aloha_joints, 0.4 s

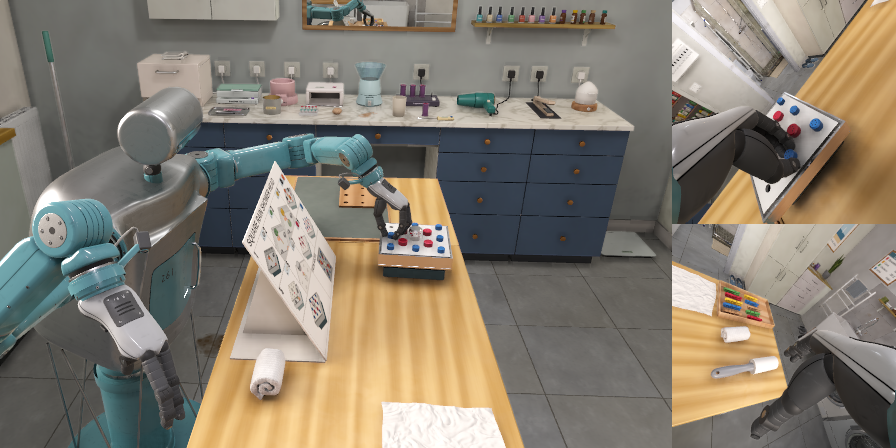R joints 145 84 -82 95 -106 105 -148, 465 -553 1073, 0 0 -100, 87 -50 0, 96, tips 15 -12 123, 21 106 124, 4 106 125. L joints 107 53 -73 101 67 -79 44, 632 265 918, 0 0 -100, -100 5 0, 12, tips 18 -34 124, 25 -61 125, 6 -61 125. Torso joints 136. Base. Camera 836 -1047 1588, -23 87 -44, 97 26 1
[1.861, 0.930, -1.279, 1.767, 1.168, -1.384, 0.774, 0.13, 0.018, -0.034, 0.124, 0.025, -0.061, 0.125, 0.006, -0.061, 0.125, 2.522, 1.472, -1.427, 1.664, -1.856, 1.830, -2.587, 1.00, 0.015, -0.012, 0.123, 0.021, 0.106, 0.124, 0.004, 0.106, 0.125, 0.136, 0.000, 0.000, 0.000]

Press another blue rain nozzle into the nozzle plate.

[1.884, 0.920, -1.266, 1.753, 1.187, -1.412, 0.762, 0.20, 0.018, -0.031, 0.124, 0.024, -0.065, 0.125, 0.006, -0.065, 0.125, 2.521, 1.473, -1.428, 1.665, -1.856, 1.827, -2.586, 1.00, 0.015, -0.012, 0.123, 0.021, 0.106, 0.124, 0.004, 0.106, 0.125, 0.137, 0.000, 0.000, 0.000]
